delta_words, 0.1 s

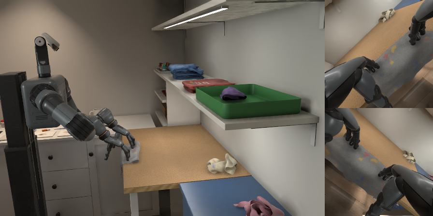R -275 614 1534, -4 100 -1, 99 4 15, 96, tips 17 -11 122, 29 104 124, 6 105 124, -18 105 121. L -263 615 1715, -3 100 1, -100 -3 0, 96, tips 17 12 122, 29 -104 124, 6 -104 124, -18 -105 121. Base. Camera 1463, -1 22 98, 100 4 0

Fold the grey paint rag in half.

R down 1 tipaway 0t500500501i500500500m500498500r500500500 L left 1 down 2 tipleft 1t500501500i500500500m500504501r500500500 B500500500
